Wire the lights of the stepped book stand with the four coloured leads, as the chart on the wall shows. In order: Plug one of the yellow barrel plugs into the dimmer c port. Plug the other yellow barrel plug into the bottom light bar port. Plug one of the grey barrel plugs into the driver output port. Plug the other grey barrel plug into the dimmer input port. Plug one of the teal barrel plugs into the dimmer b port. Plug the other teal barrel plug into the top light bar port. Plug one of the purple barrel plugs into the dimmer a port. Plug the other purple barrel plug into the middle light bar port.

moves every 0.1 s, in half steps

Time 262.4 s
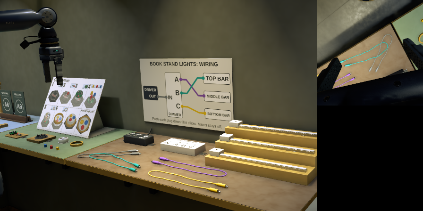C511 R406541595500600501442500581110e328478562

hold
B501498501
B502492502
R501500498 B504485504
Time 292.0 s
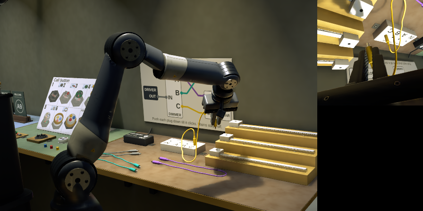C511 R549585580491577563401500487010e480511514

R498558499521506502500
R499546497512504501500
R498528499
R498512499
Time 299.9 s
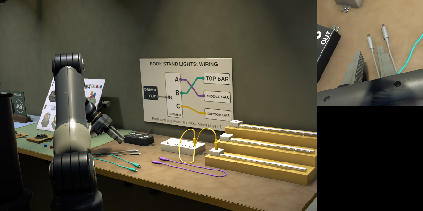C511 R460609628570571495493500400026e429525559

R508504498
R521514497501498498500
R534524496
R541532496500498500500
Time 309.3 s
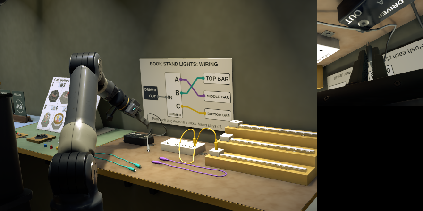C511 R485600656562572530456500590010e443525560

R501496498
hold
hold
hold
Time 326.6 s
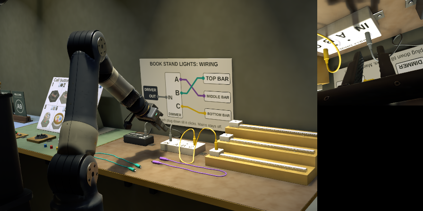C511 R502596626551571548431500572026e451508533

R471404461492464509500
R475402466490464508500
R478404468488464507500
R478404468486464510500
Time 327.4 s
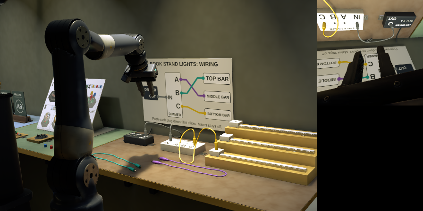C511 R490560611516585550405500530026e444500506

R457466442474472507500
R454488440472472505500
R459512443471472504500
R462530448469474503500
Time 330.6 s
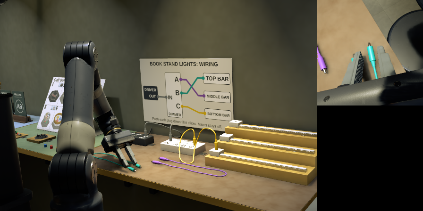C511 R472618575543570444421500439026e442516548

R507522490
R504516493
hold
hold
R502504497502500501474
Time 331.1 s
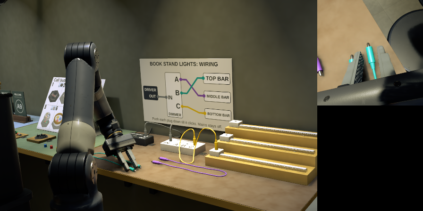C511 R473620574543570444421500439026e443517550

hold
hold
hold
hold
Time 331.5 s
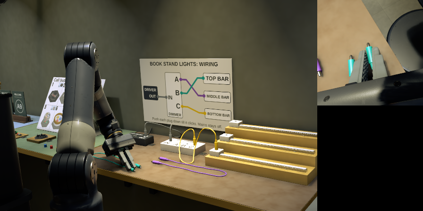C511 R472620574543571444420500440010e443516550

hold
R503502499
R503492499
R503476499502500501500
R502456497505506503500
R502444497510514507500
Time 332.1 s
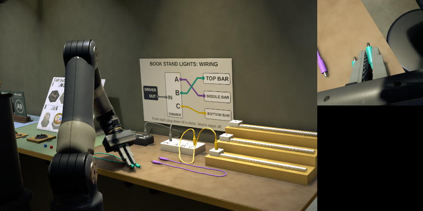C511 R473615574541572444419501441010e443514546

R504444501515520510500
R508450503518524512500
R514454507521528512500
R518458509521528512500
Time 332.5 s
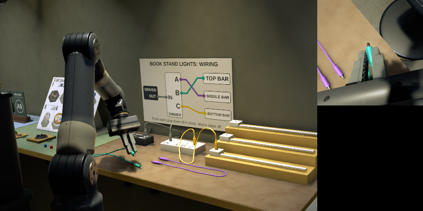C511 R474604575525582449410501456010e446509536

R520462513522526510500
R523464516523526508500
R525466517524526507500
R525468520524526507500
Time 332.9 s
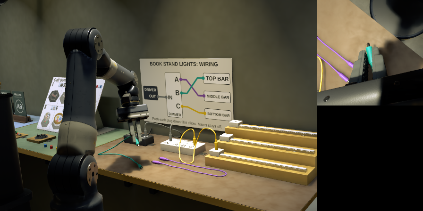C511 R479596579510592461403500475010e450506529

R526470522524526504500
R529474522524526504500
R530476523525526502500
R531478526526526501500
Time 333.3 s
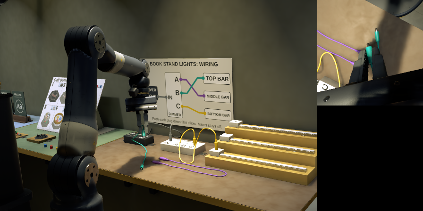C511 R485590584501597477400500495010e452505524

R533482527524526500500
R533486527524526500500
R533490530526526498500
R535492531525528495500
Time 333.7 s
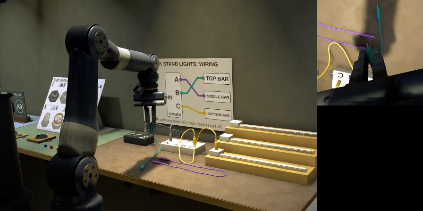C511 R493587590499600496401500515010e453504522

R535494531526526493500
R536498529524526492500
R536500529524526492500
R535500531524526492500
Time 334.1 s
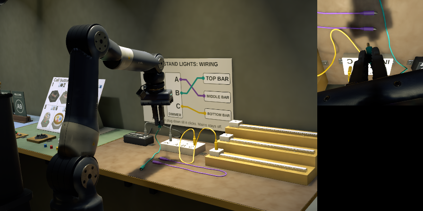C511 R501586597505599514406500535010e454504521

R535500531524526490500
R535502531522526488500
R535504531522526488500
R536504532522526486500
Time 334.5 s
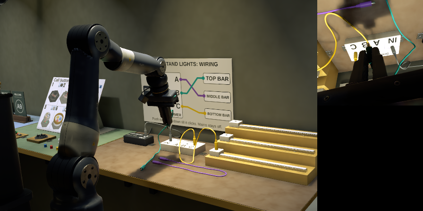C511 R508587604517594528415500553010e455504521

R536504532520528485500
R535506531520526485500
R536510532519526482500
R536512532519526482500
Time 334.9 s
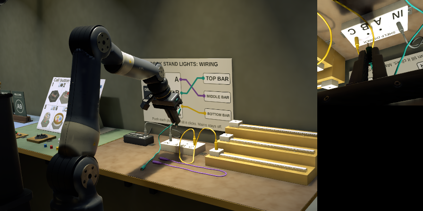C511 R517589611535586536428500570010e456505524

R534518528517526482500
R531522526515526481500
R529528522515524481500
R525530517513520485500
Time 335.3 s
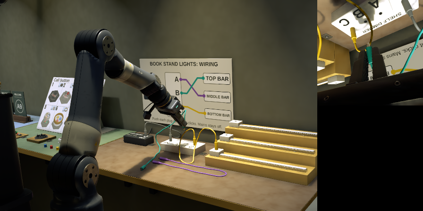C511 R524594617554576537443500582010e457508531

R520530513508512491500
R518526509503506495500
R511516505
hold
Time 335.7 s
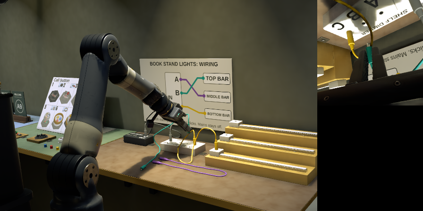C511 R528600620559572536448500585010e460511536

hold
hold
hold
hold
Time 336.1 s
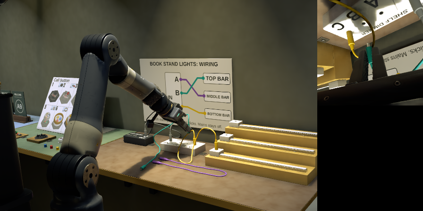C511 R528600620559572536448500586010e460511536

R493516496
R488532492502500501500
R490534493
R492522497
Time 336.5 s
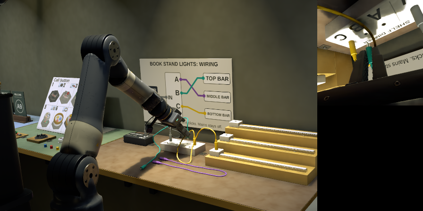C511 R526605619559572536448499586010e460512538

R495512497
hold
hold
hold
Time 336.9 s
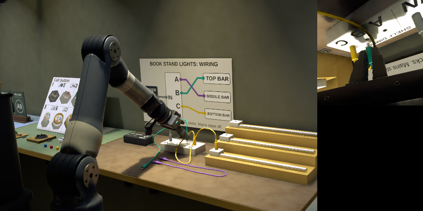C511 R525606619559572536448500586010e460512538

hold
hold
R498504499
R498510499
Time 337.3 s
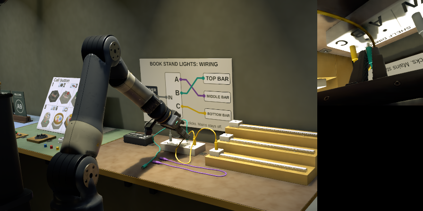C511 R525607619559572536448500586010e460512538

R498512499
R498510499
R498512499
R498516499
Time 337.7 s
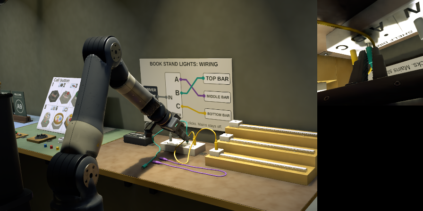C511 R525609619560572536448500586010e461513540

hold
R498510499
hold
hold
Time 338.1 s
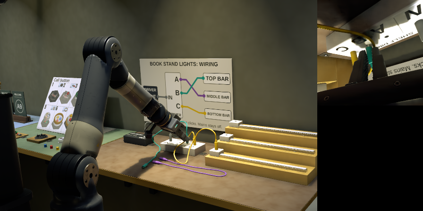C511 R525609619560571536448500586010e461513540

hold
R498514499
R498520499
R498524499
R498526499
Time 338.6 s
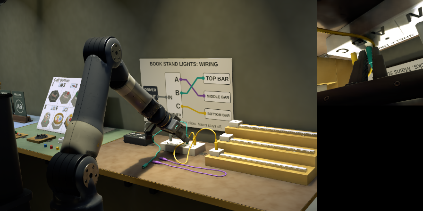C511 R525611619560571536448500586010e461514541

hold
hold
R498518499498500503500
hold
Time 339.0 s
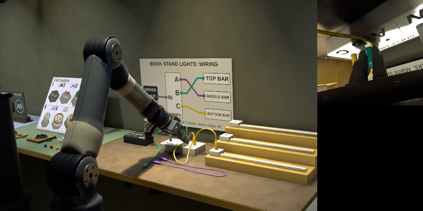C511 R525611619561571537449499586010e461514541

hold
R500508500
R500500500
R500498500
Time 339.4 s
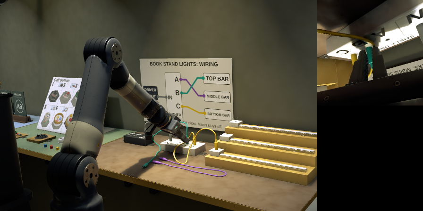C511 R525611619560572536449500586010e461514541

hold
hold
R500498500500500500516
hold
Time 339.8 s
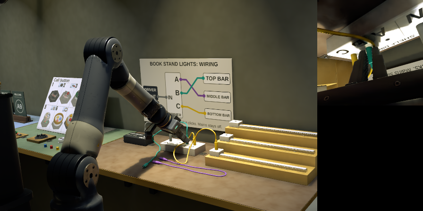C511 R525611619560572536449500586012e461514541

hold
R499500497
hold
hold
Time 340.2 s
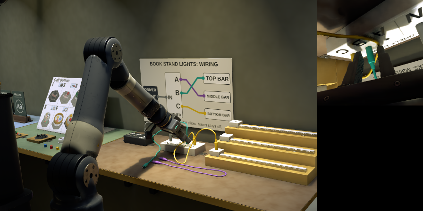C511 R525611619560572536449500586026e461514540

R493494493
R478480485500498500500
R462464474498492503500
R446448462494484508500
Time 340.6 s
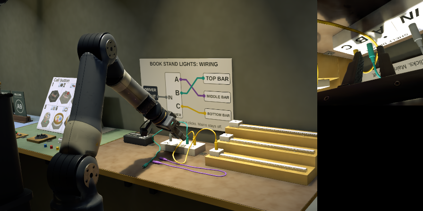C511 R519605615557573537445500584026e458510536

R442444454489478512500
R445446453486476517500
R451458458484478520500
R455470460481480521500
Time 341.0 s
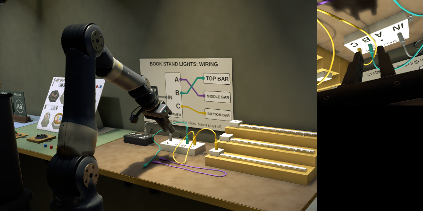C511 R507595606541583537432500573026e451503520

R458482462477480523500
R460490466474482524500
R465496469474486524500
R470502473474488521500
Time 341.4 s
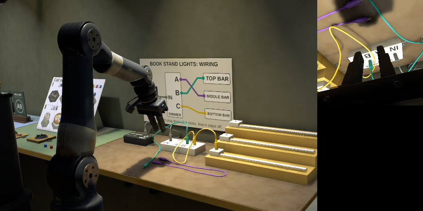C511 R499593599521594525423500564026e450502516

R473510475474488521500
R476514479473488523500
R479516481471490522500
R482518483471490519500
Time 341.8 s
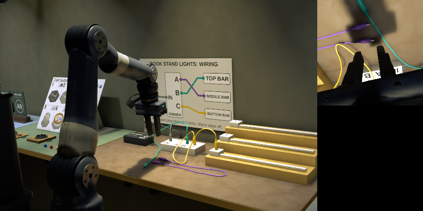C511 R493596595504600506418500557026e453504522

R484518484471490519500
R487520487472492517500
R489522488472492517500
R489520488471490519500
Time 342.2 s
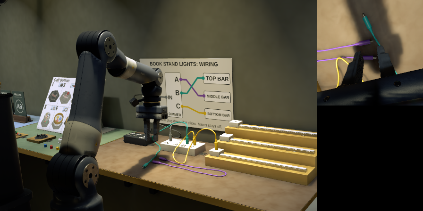C511 R491601592491598484414500551026e458509532

R489520491469492518500
R489520491470492516500
R489520491470492516500
R491520489468492515500
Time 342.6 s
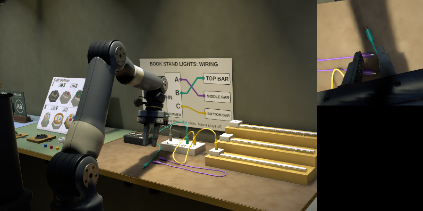C511 R488605590480590461411500545026e463516543

R491518492471492514500
R493514493476494510500
R494512494480496508500
R494510494486496507500
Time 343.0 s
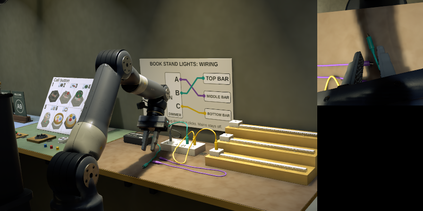C511 R487609589475580445409500541026e467524553

R496504495491496503500
R499500497496498502500
hold
hold
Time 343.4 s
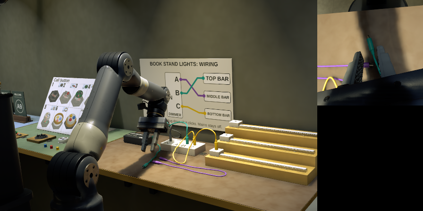C511 R486609589475578442408500540026e467526555

hold
R495510487494498501500
R491522477491496503500
R490532472488496504500
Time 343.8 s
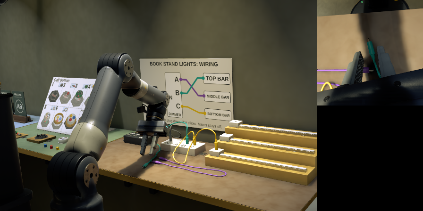C511 R485612586475574438408500538026e467527556

R490536472488496504500
R493532478492496504500
R495526487
R497520491
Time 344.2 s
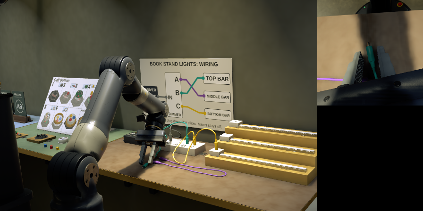C511 R484619582474571434407500536026e468530558

R497512493
hold
R501504496
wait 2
R499504497501500498474
hold
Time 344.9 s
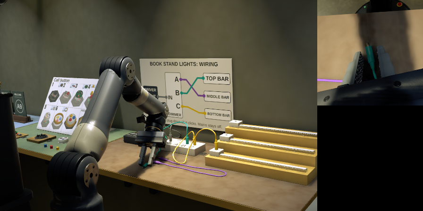C511 R484620582474571434407500536026e468530558

hold
hold
R504504493498500499500
hold
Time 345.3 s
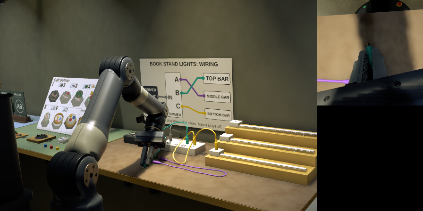C511 R483620582474571434407499536010e468530558

R502498497
R502486497501500498500
R501464496504502498500
R499442497508504496500
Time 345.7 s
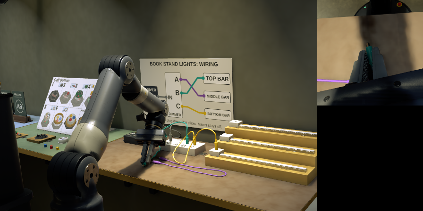C511 R484617582474571435407500537010e468528556

R509428501514506493500
R524422504523510491500
R540424508529514488500
R554430512531514487500
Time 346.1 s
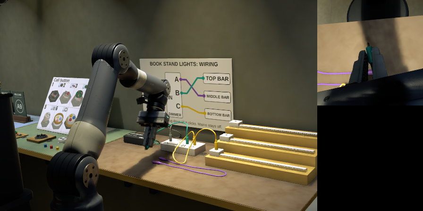C511 R489600583475583449410500544010e465518545

R562438515529514486500
R567444519527514485500
R570450518528514483500
R573452520529514481500
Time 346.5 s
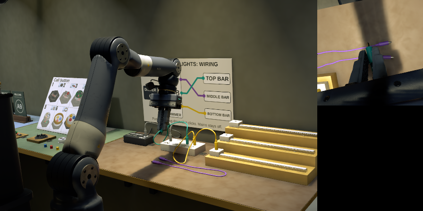C511 R503588587482594471415500553010e467513537

R573456520527514482500
R578456521528514480500
R579460522526514479500
R579460522526514479500
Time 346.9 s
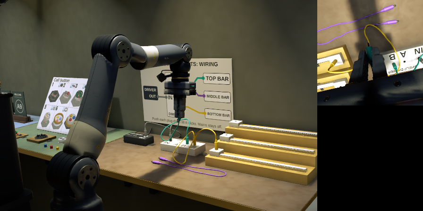C511 R520578592494599492422500562010e469512532

R578464524526514479500
R579462522526514476500
R578462524526514476500
R580462525526514476500
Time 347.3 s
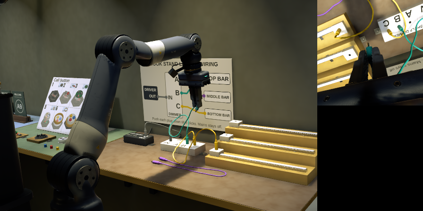C511 R537570597510599511429500570010e472512531

R583466524524514475500
R581470523522514474500
R583472524522514474500
R584478525522514474500
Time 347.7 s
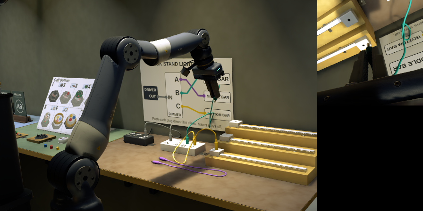C511 R553564602528593523436500577010e476514531

R586492526521514473500
R584512525519514472500
R566532520518512473500
R532552510515510478500
